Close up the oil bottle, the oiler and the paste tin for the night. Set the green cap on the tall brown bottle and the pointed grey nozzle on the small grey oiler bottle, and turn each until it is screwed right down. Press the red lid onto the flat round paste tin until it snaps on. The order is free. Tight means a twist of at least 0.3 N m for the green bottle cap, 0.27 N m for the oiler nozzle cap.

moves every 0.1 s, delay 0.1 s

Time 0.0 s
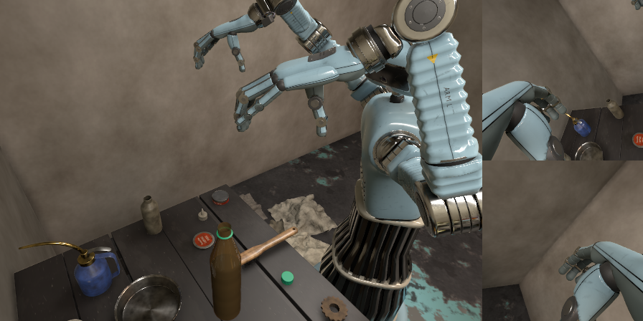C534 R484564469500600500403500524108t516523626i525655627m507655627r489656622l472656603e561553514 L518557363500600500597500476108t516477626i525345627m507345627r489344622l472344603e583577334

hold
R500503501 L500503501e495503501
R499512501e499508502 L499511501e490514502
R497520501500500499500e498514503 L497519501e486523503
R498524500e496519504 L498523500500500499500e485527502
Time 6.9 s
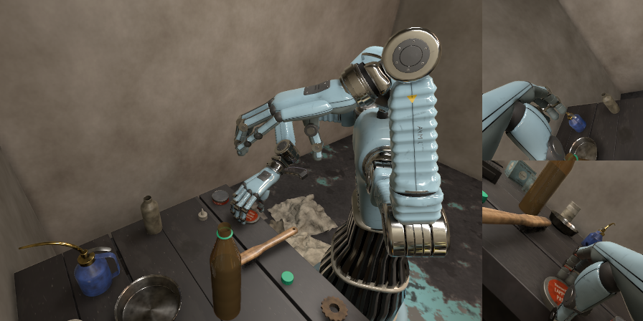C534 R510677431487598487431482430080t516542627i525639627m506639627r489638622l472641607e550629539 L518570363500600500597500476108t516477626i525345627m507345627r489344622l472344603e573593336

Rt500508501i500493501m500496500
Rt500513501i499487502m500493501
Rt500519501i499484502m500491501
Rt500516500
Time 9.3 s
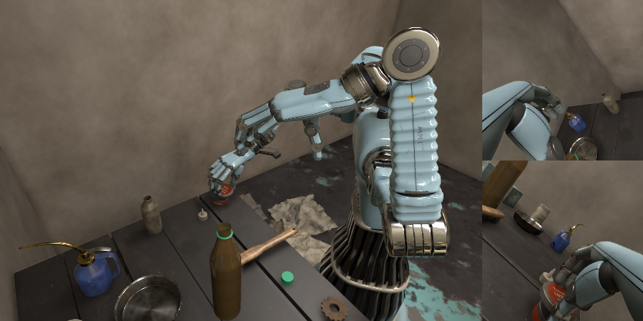C534 R486666452480596479432471432058t516554628i525627628m507630628r489622623l473620607e558616551 L518570363500600500597500476108t516477626i525345627m507345627r489344622l472344603e573593336

R495499505
hold
hold
hold
hold
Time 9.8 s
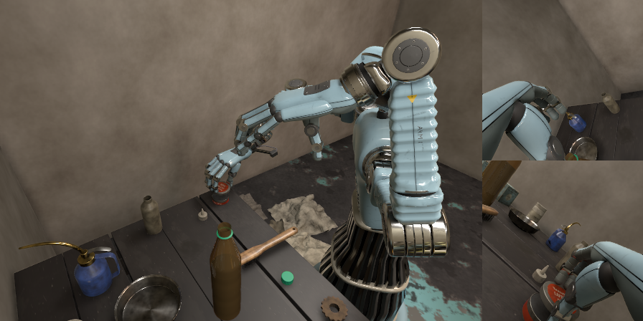C534 R485665454479596479432470433058t516554628i525627628m507630628r489622623l473620607e558617551 L518570363500600500597500476108t516477626i525345627m507345627r489344622l472344603e573593336

hold
R501501499
hold
hold
hold
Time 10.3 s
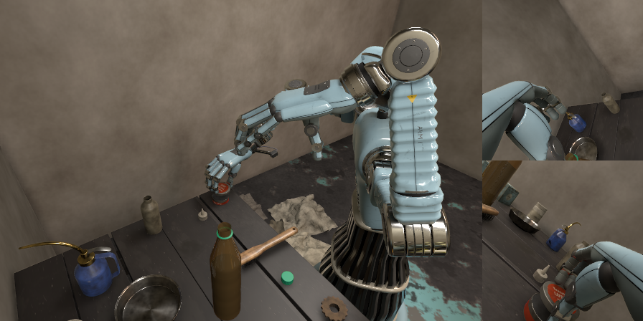C534 R485666453479596479432470433058t516554628i525627628m507630628r489622623l473620607e558617551 L518570363500600500597500476108t516477626i525345627m507345627r489344622l472344603e573593336

R501502500498499501500
R501504500496499502500
R501507500494500502500
R502508500493500503500
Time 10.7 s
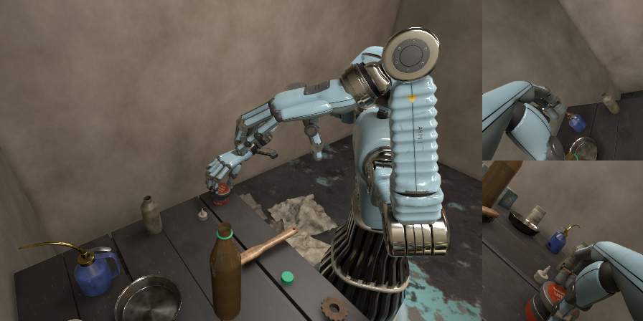C534 R485667453477594474433466434058t516554628i525627628m507630628r489622623l473620607e560623552 L518570363500600500597500476108t516477626i525345627m507345627r489344622l472344603e573593336

R501508500494500502500e509531503
R500507501497500501500e506522501
R500505499
R499504498
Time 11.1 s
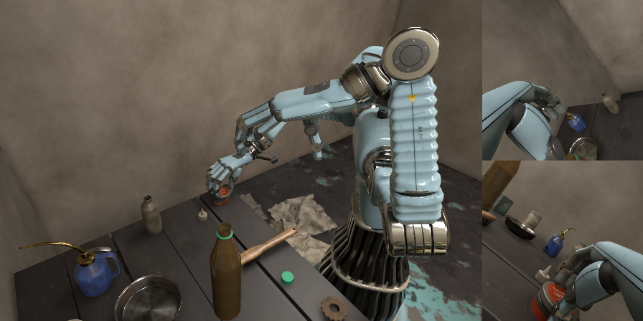C534 R485671453475592469434461436058t516554628i525627628m507630628r489622623l473620607e562633553 L518570363500600500597500476108t516477626i525345627m507345627r489344622l472344603e573593336

R498501497
R498500497e499506497
R497500498501500499500e498504497
R498501498502500498500e496497497
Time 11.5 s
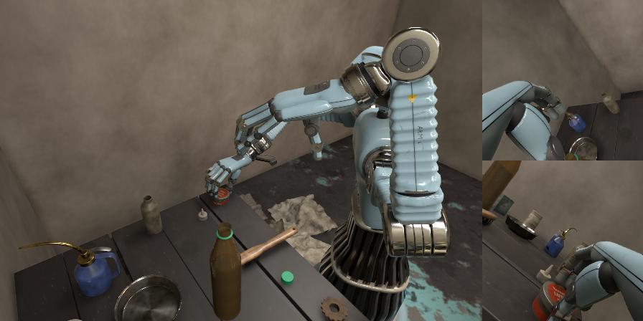C534 R484671451476592469434461436058t516554628i525627628m507630628r489622623l473620607e562634551 L518570363500600500597500476108t516477626i525345627m507345627r489344622l472344603e573593336

R499502498503500497500
R500503499504500496500
R500503500504500496500
R500503501503501497500
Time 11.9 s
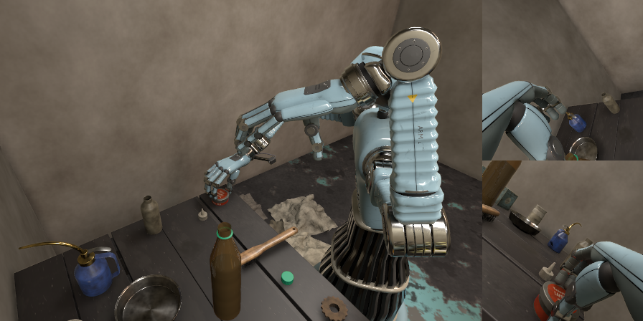C534 R484671451481595474432468434058t516554628i525627628m507630628r489622623l473620607e559628550 L518570363500600500597500476108t516477626i525345627m507345627r489344622l472344603e573593336

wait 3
R500502500
Rt501506500
R500501500
hold
R500500501499500499500
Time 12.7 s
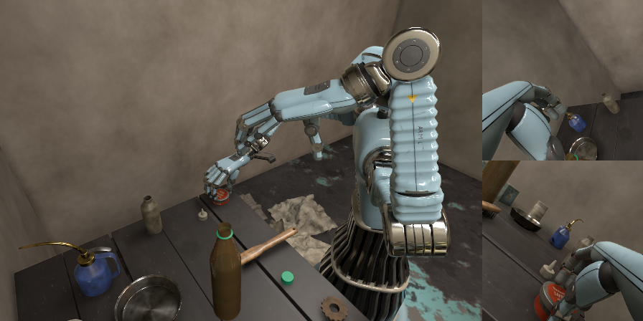C534 R484671451482595476431470434058t516554628i525627628m507630628r489622623l473620607e558627550 L518570363500600500597500476108t516477626i525345627m507345627r489344622l472344603e573593336

hold
R501500501498500499500
R501501501
R500502501
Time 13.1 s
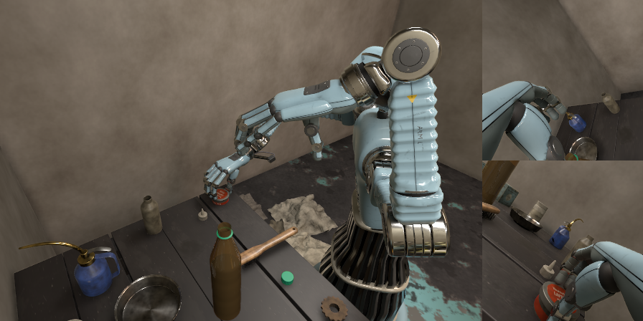C534 R484671451483595474431470434058t516554628i525627628m506630628r489622623l473620607e558627550 L518570363500600500597500476108t516477626i525345627m507345627r489344622l472344603e573593336

R500503500
hold
R500504500
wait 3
R500502500
R500501500
R501500501
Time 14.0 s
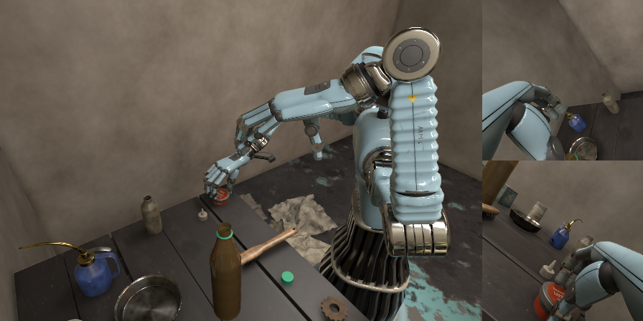C534 R484671451483595474431470434058t516554628i525627628m506630628r489622622l473620607e558627550 L518570363500600500597500476108t516477626i525345627m507345627r489344622l472344603e573593336

R501499501
hold
R501499500501500500500
hold
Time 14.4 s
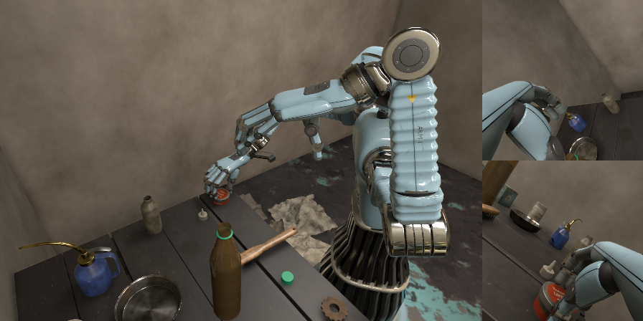C534 R484671452483595474431470434058t516554628i525627628m506630628r489622623l473620607e558627550 L518570363500600500597500476108t516477626i525345627m507345627r489344622l472344603e573593336

R500501501
R500502501
R500503500
hold
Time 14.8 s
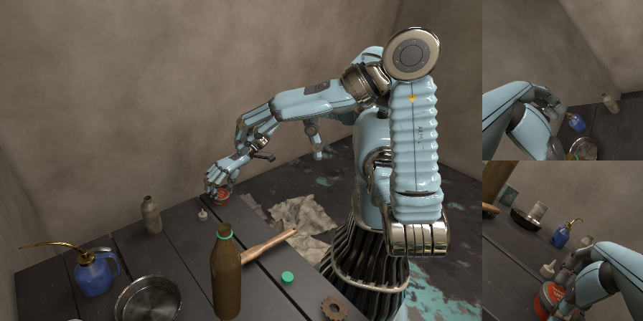C534 R484672452483595475431470434058t516554628i525627628m506630628r489622623l473620607e558627550 L518570363500600500597500476108t516477626i525345627m507345627r489344622l472344603e573593336

R501503500
hold
hold
hold
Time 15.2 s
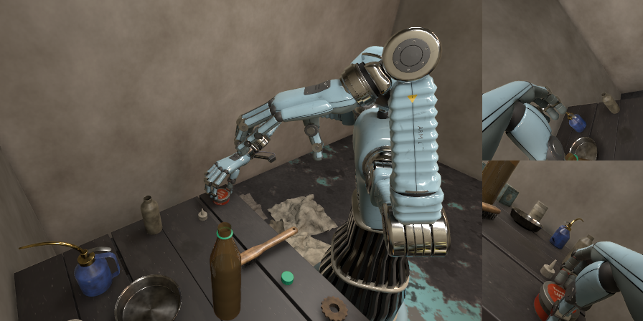C534 R484672452483595475431470434058t516554628i525627628m506630628r489622623l473620607e558627550 L518570363500600500597500476108t516477626i525345627m507345627r489344622l472344603e573593336

R500503500
R500503500501500499500
R499502500502500498500
R499502499502500498500t500504500i500496500m500494500
R499502499502500498500t500501500i500499500m500498500
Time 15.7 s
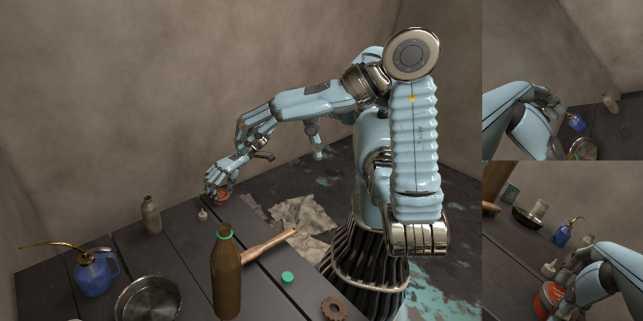C534 R484672451485596477430473434058t516554628i525627628m506630628r489622623l473620607e557624549 L518570363500600500597500476108t516477626i525345627m507345627r489344622l472344603e573593336

R500501500t500499500i500501500m500501500r500501500l500501500
Rt500496500i500503500m500503500r500504500l500504500
Rt500494500i500505500m500505500r500506500l500506500
R500500499t500486500i500510500m500510500r500515500l501514500
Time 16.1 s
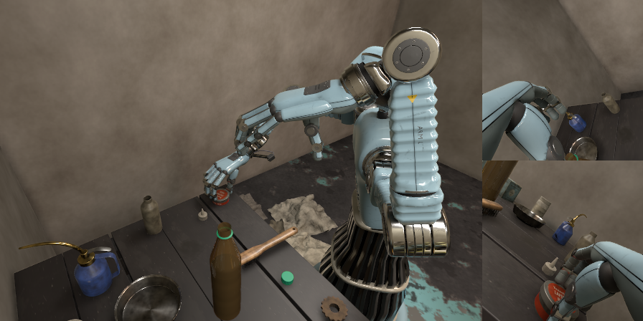C534 R484672452487597478430475433064t516551628i526630628m507633628r489625623l472624607e557622549 L518570363500600500597500476108t516477626i525345627m507345627r489344622l472344603e573593336

R500497499i499507499m500505499
R501492500t500493499m500501499
R502488502502500499500t500499499l499506499
R505489505505500497500l499505499
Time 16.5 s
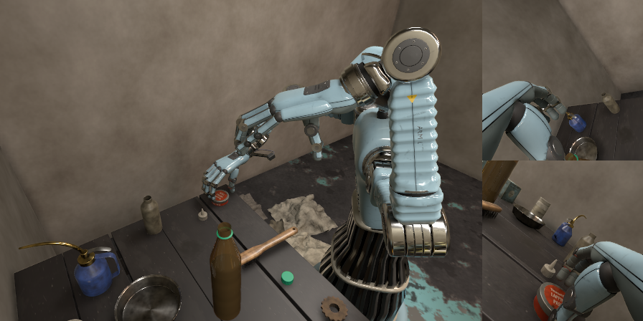C534 R484669452487597479430476433080t516540627i525637627m507637627r489637623l473636607e556619549 L518570363500600500597500476108t516477626i525345627m507345627r489344622l472344603e573593336

R508492509508499495500t500501500
R510495511511499494500l500502500
R511497512512499493500
R510498511510500494500
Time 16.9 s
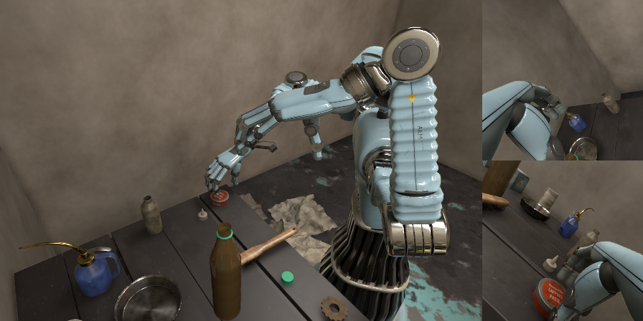C534 R489667457496600493429492430079t516542627i525637627m507637627r489638623l472640606e556604547 L518570363500600500597500476108t516477626i525345627m507345627r489344622l472344603e573593336

R507498508507500495500
R504499504504499497500
hold
R500500500501500500500
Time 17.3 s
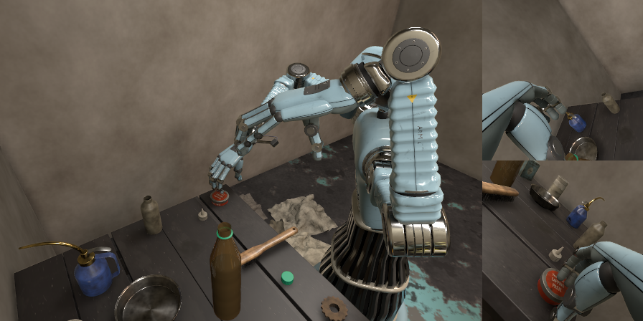C534 R491667459500600500429500429079t516542627i525637627m507637627r489638623l473640606e557599546 L518570363500600500597500476108t516477626i525345627m507345627r489344622l472344603e573593336

hold
hold
R500502498
R499504496
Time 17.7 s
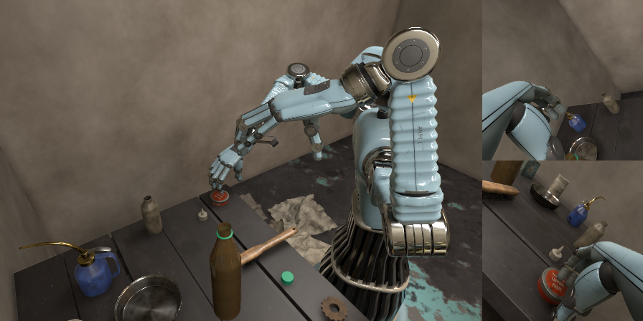C534 R491667459500600501429501429079t516542627i525637627m507637627r489638623l473640606e556599546 L518570363500600500597500476108t516477626i525345627m507345627r489344622l472344603e573593336

R499506497
R499507498
R500508500
R501509500e498503498
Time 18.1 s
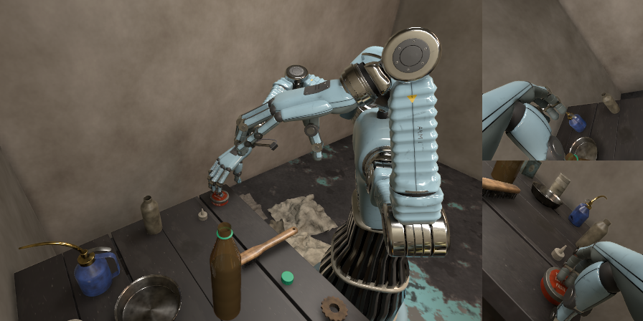C534 R490669458500600500429500429078t516542627i525637627m506637627r489638623l473640606e555602545 L518570363500600500597500476108t516477626i525345627m507345627r489344622l472344603e573593336

R501511501i500500501
R501514501
R501515502
R501515502
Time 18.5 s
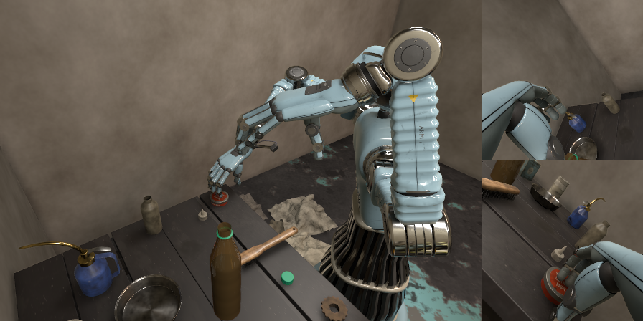C534 R490670457497600498429497429079t516542627i525637626m506637626r489638623l473640606e555603546 L518570363500600500597500476108t516477626i525345627m507345627r489344622l472344603e573593336

R501515502i501499502m500500502
hold
hold
R502511502i500498502 L499507501t500495500i500506500m500506500r500506500l500503503
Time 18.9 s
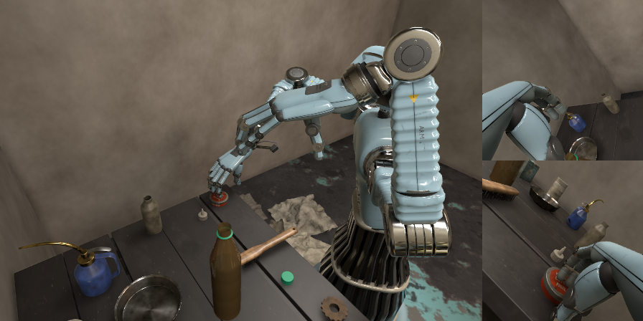C534 R490670457497600497430496429079t516542627i525638627m507637626r489638623l473640606e556604546 L518570363500600500597500476108t516477626i525345627m507345627r489344622l472344603e573593336

R502505502 L501515501500501500500t500491502i500512500m500512500r500512500l500509503
R502496499502501496500m500500502 L503527502500502500500t500489501i500512500m500512500r500512500
R501486494500501496500t500493499i500503501m499506501r500506500l500506500 L505536503500502500500t500489500i500512500m500512500r500512500l500512500
R500477484496500496500t500492499i500507500m500508500r500507500l501504501 L507546504500503500500t500487500i500512500m500512500r500512500l500511499e508543488
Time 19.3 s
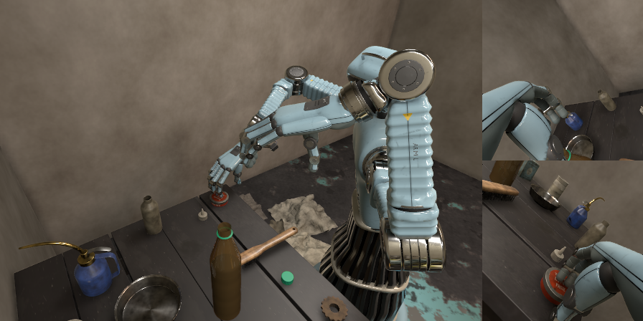C534 R490668456500600497429498430080t516541627i525637629m507639628r489639623l472642606e555601545 L519581364500600500597500474091t516466628i525358627m506358627r489358622l472355607e573604332

R499474473492501495500i500507499m500506499 L509552504500503500500t500491500i500512500m500512500r500512500l500511499e521544487
R498477461487502493500l500503500 L510556503500503499500i500512500m500512500r500512500l500511500e532543488
R497480453484502492500 L510556504501504499500t500495498i500505500m500505500r500505500l500505500e542540490
R497483448482502491500r500501500 L510556504501504499500t500493500i500505500m500505500r500505500l500505500e546538494
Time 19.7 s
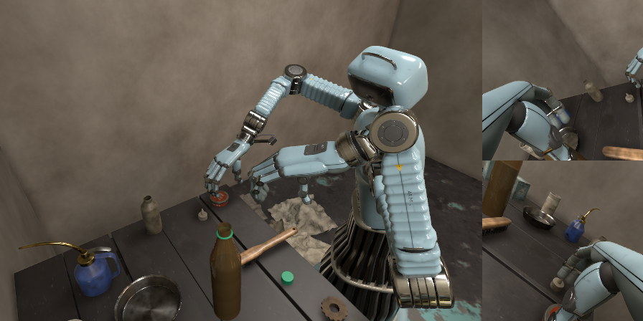C534 R489657440510597480427493432093t516534627i525644628m507644628r489644623l473648606e550600538 L523605366500600499595500469069t516457628i525373627m506372627r489372622l473369606e586623327

R497485446481502491500 L510556504500503500500t500498500i500501500m500501500e539540500
R497485446480503491500 L509556504500503500500t500493501i500507500m500504500
R497485446480503491500 L509556504501504500500t500495500i500501500m500502500
R497485446480503491500 L509556504501504500500
